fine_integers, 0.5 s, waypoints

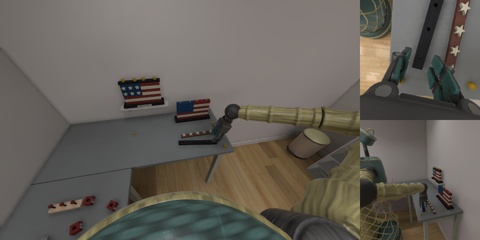R 587 -358 72, 4 23 -97, 98 -17 0, 46. Base. Head -12 44. Camera 131 -18 727, 71 -15 -69, -20 -98 0
58661,-35820,7192,-22806,-19126,-2717,4647,0,0,0,-2034,7644

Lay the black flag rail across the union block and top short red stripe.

58896,-36219,2720,-22783,-19119,-2680,4647,-9,1,-2,-2031,7643
